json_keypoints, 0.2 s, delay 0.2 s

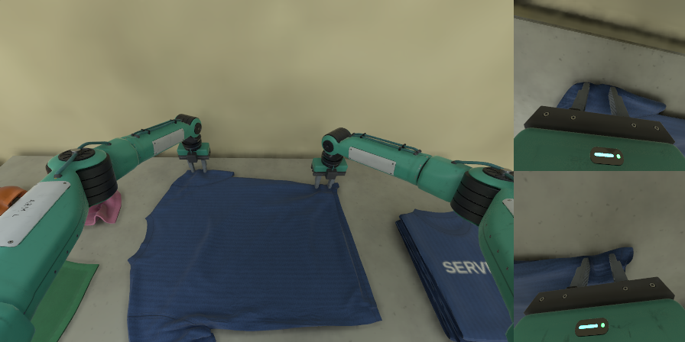R 700 -252 816, 0 0 -100, 1 -100 0, 38. L 784 232 817, 0 0 -100, 0 -100 0, 38. Base. Head 0 46. Camera 136 -1 1475, 70 0 -72, 0 -100 0
{"right": {"points": [700.0, -252.1, 936.2, 699.3, -223.5, 816.1, 699.9, -281.4, 816.3]}, "left": {"points": [783.4, 232.3, 937.0, 783.4, 203.3, 817.1, 783.7, 261.1, 817.0]}, "base": [0.0, 0.0, 0.000], "head": [-0.002, 0.799]}

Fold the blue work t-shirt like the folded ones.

{"right": {"points": [700.4, -247.5, 932.9, 699.7, -225.3, 812.8, 700.1, -270.5, 813.0]}, "left": {"points": [783.8, 231.0, 932.8, 783.1, 208.6, 812.8, 783.3, 253.6, 812.8]}, "base": [0.1, 0.0, 0.000]}
